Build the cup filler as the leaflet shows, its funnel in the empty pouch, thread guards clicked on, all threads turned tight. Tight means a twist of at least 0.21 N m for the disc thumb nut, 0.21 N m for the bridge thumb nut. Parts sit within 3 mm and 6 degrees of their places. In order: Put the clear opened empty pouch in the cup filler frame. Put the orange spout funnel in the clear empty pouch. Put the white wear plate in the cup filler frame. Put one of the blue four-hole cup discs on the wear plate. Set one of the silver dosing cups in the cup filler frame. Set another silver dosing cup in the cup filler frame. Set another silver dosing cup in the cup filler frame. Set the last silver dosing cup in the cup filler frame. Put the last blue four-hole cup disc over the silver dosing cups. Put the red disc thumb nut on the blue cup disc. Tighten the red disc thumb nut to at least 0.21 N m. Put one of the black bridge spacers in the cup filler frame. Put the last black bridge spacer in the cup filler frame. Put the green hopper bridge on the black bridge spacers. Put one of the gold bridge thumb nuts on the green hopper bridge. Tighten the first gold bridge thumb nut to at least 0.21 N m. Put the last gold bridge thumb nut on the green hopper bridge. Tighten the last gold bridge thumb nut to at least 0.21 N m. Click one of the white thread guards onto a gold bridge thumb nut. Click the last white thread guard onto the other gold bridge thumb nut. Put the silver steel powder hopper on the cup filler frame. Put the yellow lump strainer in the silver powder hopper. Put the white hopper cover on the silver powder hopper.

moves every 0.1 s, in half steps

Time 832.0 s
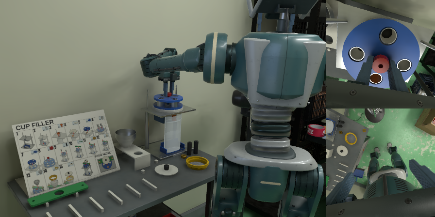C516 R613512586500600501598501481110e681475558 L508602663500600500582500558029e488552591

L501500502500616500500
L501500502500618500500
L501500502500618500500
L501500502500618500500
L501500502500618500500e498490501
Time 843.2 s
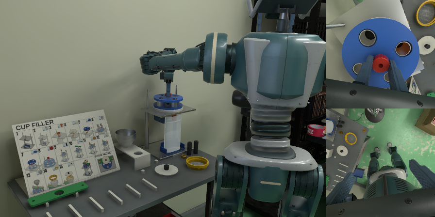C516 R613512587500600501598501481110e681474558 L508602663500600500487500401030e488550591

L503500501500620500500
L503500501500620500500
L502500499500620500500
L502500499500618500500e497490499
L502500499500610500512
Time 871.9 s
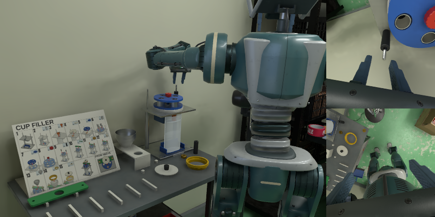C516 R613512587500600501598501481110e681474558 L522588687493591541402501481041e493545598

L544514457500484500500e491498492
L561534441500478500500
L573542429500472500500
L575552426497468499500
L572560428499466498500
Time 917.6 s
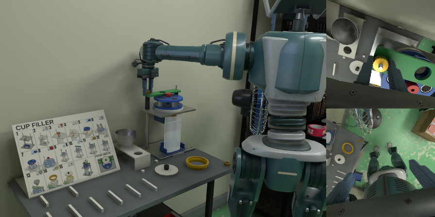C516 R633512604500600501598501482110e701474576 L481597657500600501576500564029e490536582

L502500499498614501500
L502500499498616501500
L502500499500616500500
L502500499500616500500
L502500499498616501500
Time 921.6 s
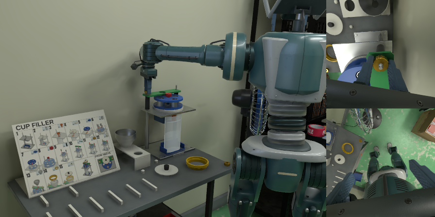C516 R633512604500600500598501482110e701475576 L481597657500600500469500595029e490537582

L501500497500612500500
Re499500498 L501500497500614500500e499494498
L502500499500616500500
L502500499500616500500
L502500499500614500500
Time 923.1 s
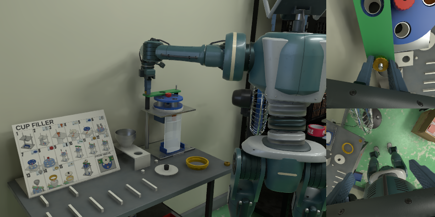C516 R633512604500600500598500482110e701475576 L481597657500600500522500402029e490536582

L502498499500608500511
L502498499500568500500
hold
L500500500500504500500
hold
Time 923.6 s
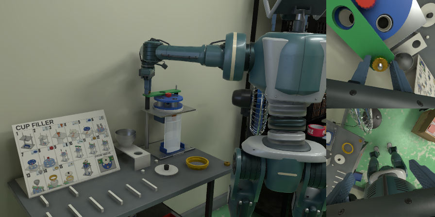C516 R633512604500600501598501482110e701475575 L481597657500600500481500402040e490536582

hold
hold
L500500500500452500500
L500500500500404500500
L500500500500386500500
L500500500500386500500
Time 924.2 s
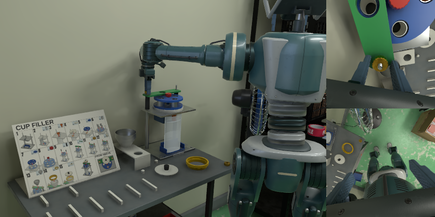C516 R633512604500600501598501482110e701475575 L481597657500600500537500407040e490536582

L500500500500386500500
L500500500500386500500
L500500500500384500500
L500500500500384500500
L500500500501384502500
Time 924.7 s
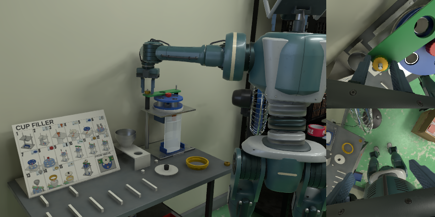C516 R633512604500600501598501482110e701475575 L481597657500600500599500488040e490537582

Re500500500 L500500500500384500500e499492498
L500500500502386499500
L500498500502386499500
L499502498500386500500
L500500500500386500500
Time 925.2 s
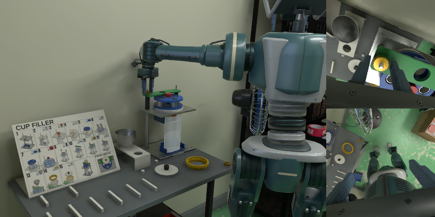C516 R633512604500600501598501482110e701475575 L481597657500600500557500582040e490536582

L501500502500384500500
L500500500500386500500
L500500500502386499500
L500500500502394499477
L500500500500432500500
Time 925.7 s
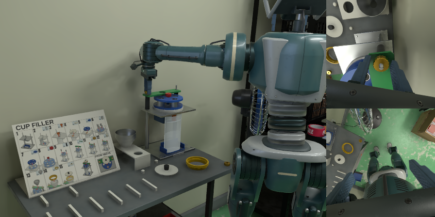C516 R633512604500600501598501482110e701475575 L481597657500600501456499590040e490536582

L500500500500476500500
hold
hold
hold
hold
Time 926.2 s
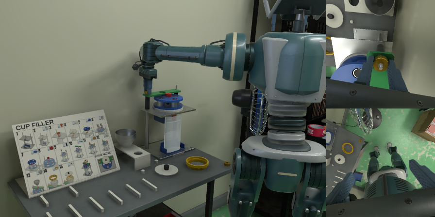C516 R633512604500600500598501482110e701475576 L481597657500600501447499585028e490536582

hold
L502500499500508500500
L502500499498548501500
L502500499498590501500
L502500499500612500500
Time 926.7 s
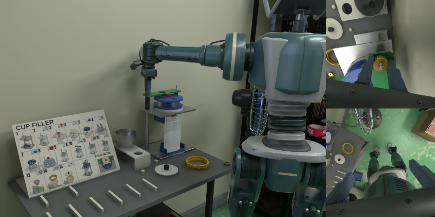C516 R633512604500600501598501482110e701475576 L481597657500600501469499595027e490537582

L502500499498616501500e500494500
L502500499498616501500
L502500499500616500500
L502500499498618501500
L502500499499616503500
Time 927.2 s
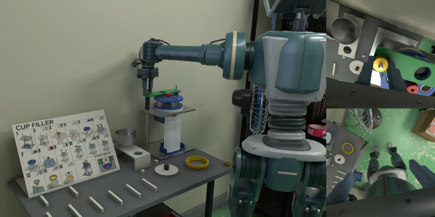C516 R633512604500600500598500482110e701474576 L481597657500600500576500565027e490536582

L502498499501616502500
L502498499498616501500
L502498499498616501500
L502498499501616502500
L502498499501614502500
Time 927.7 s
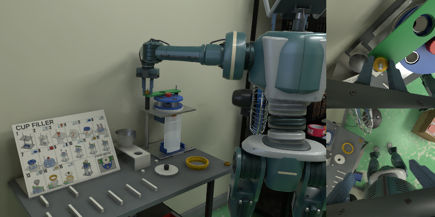C516 R633512604500600500598500482110e701474576 L481597657500600501596500474027e490536582

L502498499499616503500
L502498499499616503500
Re500502500 L502498499501616502500e500494500
L502498499500616500500
L502498499500608500513
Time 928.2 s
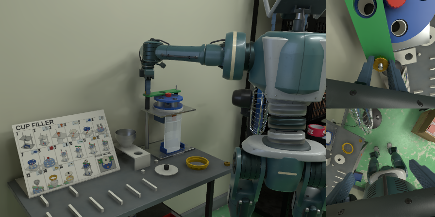C516 R633512604500600500598501482110e701474576 L481597657500600500511500401027e490536582

L502498499501568502500
hold
hold
hold
hold
hold
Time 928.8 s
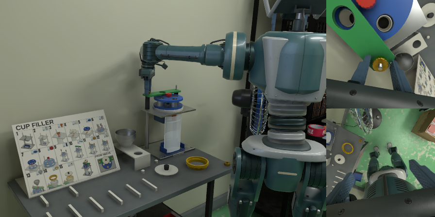C516 R633512604500600501598501482110e701474576 L481597657499600501481501402040e490536582

L500500500500452500500
L500500500500404500500
L500500500499388498500
L500500500500386500500
L500500500500384500500
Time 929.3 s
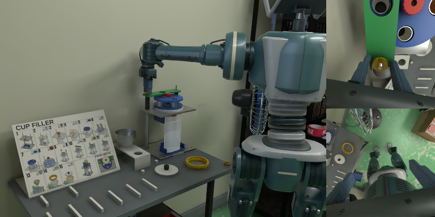C516 R633512604500600501598501482110e701474576 L481597657499600500556501417040e490536582

L500500500502384499500
L500500500502384499500
L500500500500386500500
L500500500500386500500
L500500500500384500500
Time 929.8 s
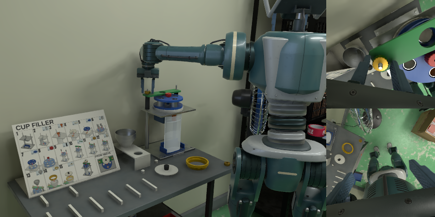C516 R633512604500600501598501482110e701474576 L481597657499600501600501510040e490537582

L500500500500384500500
L500500500502386499500
Re500500500 L500500500502386499500e499492498
L500500500500386500500
L501498502500384500500
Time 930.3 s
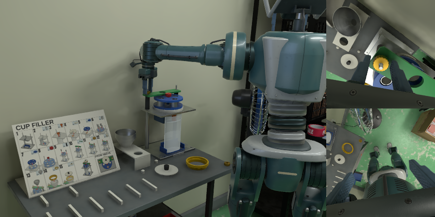C516 R633512604500600501598501482110e701474576 L481597657499600501548500588040e490536582

L500500500500386500500
L500500500502386499500
L500500500502394499477
L500500500500434500500
hold
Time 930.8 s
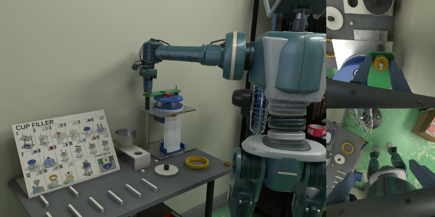C516 R633512604500600501598501482110e701474576 L481597657500600501451499587036e490536582

hold
hold
L502500499500500500500
L502500499500508500500
L502500499500548500500
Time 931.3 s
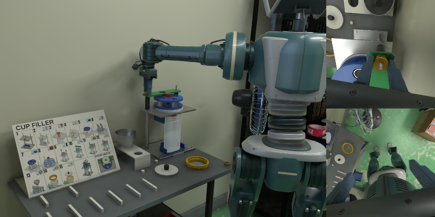C516 R633512604500600501598501482110e701474576 L481597657500600500453499588029e490536582

L501500497500592500500
L502500499500612500500
L502500499500614500500
L502500499500614500500
L502500499498616501500
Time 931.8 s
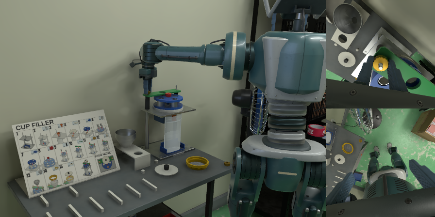C516 R633512604500600501598501482110e701474576 L481597657500600501541499591029e490537582

L502500499498618501500
L502500499498616501500
L502500499498614501500e498494501
L502500499498614501500
L502500499498614501500
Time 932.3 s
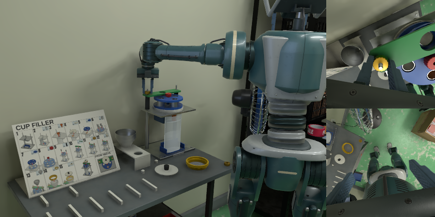C516 R633512604500600501598500482110e701473576 L481597657500600501600500494029e490536582

L502500499498616501500
L502500499498614501500
L502500499500616500500
L502500499500616500500
L502500499500616500500
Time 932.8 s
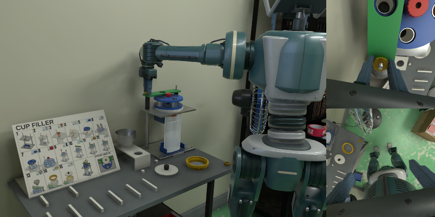C516 R633512604500600500598501482110e701474576 L481597657500600500542500409029e490537582

L502498499500616500500
L502498499500606500511
L502498499500566500500
L502498499500526500500
hold
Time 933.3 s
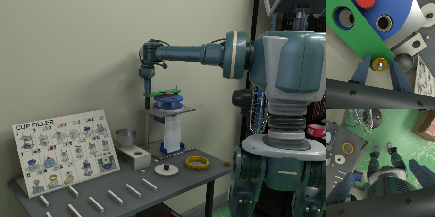C516 R633512604500600501598501482110e701474576 L481597657500600500481500402040e490537582

hold
hold
hold
L500500500500452500500
L500500500500404500500
L500500500500388500500
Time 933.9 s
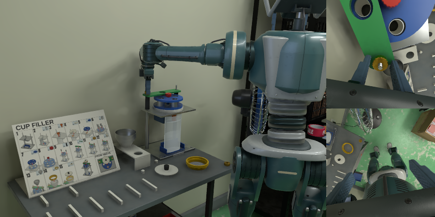C516 R633512604500600501598501482110e701474576 L481597657500600501526501404040e490537582

L500500500500386500500
L500500500500384500500
L500500500500386500500
L500502500500384500500
L500500500500384500500
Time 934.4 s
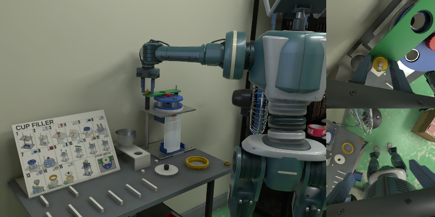C516 R633512604500600501598501482110e701474576 L481597657500600500598500478040e490537582

L500500500500384500500
L500500500500386500500
L500500500502386499500
L500500500502386499500
L500500500500386500500
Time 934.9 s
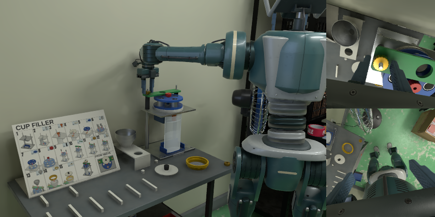C516 R633512604500600501598501482110e701474576 L481597657500600501565500576040e490538582

L500500500500386500500e498494501
L500500500500386500500
L500500500500384500500
L500502500500386500500
L500500500502394499477
